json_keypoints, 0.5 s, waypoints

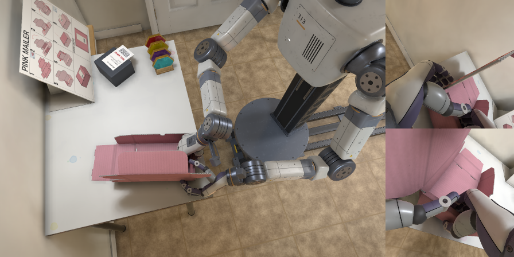R 592 82 830, -8 11 -99, 90 -42 -12, 13, tips 15 34 123, 21 63 125, 4 63 124, -13 69 121, -28 61 109. L 645 140 875, 52 -84 -12, -79 -54 29, 60, tips 33 2 123, 21 -74 125, 4 -74 125, -13 -75 121, -28 -95 107. Camera 717 344 1761, -18 -36 -92, -87 49 -2
{"right": {"points": [601.4, 68.4, 948.7, 576.5, 88.9, 831.9, 606.6, 75.0, 827.8], "thumb": [15.0, 34.3, 122.8], "index": [20.7, 62.5, 125.1], "middle": [4.0, 62.8, 124.3], "ring": [-12.7, 68.6, 120.8], "little": [-27.9, 61.0, 109.0]}, "left": {"points": [581.6, 240.9, 889.4, 612.7, 118.3, 886.8, 676.4, 161.3, 863.2], "thumb": [32.7, 1.5, 123.1], "index": [21.4, -73.6, 125.3], "middle": [3.9, -74.2, 125.0], "ring": [-12.6, -74.7, 121.4], "little": [-27.9, -95.2, 106.9]}}

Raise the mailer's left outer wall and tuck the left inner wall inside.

{"right": {"points": [599.9, 68.4, 949.8, 581.0, 86.2, 832.1, 599.3, 77.8, 829.7], "thumb": [18.0, 53.9, 115.6], "index": [20.0, 45.2, 119.4], "middle": [4.4, 56.3, 122.0], "ring": [-12.7, 65.9, 120.8], "little": [-27.9, 59.2, 109.0]}, "left": {"points": [580.9, 241.6, 890.5, 612.3, 119.1, 887.8, 675.5, 161.8, 864.4], "thumb": [31.9, 1.5, 122.3], "index": [21.5, -73.7, 125.5], "middle": [3.9, -74.1, 124.5], "ring": [-12.7, -74.6, 121.4], "little": [-27.7, -95.3, 107.4]}}
